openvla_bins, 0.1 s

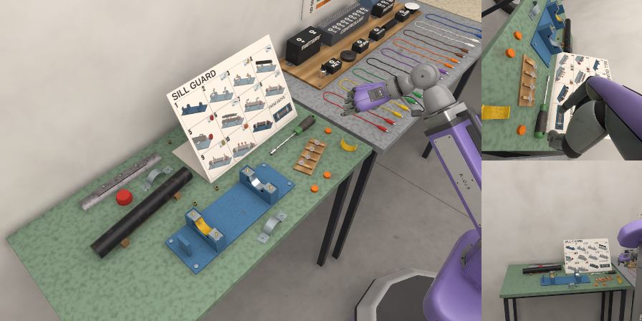R 337 -148 1171, -27 18 95, -92 24 -31, 15, tips 15 24 122, 15 71 123, 7 37 87, -8 32 79, -18 32 70. Base. Camera 929, -2 -66 -75

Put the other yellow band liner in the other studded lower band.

129 133 131 129 119 118 41 128 128 128 128 128 128 128 128 128 128 128 128 128 128 128 128 128 128
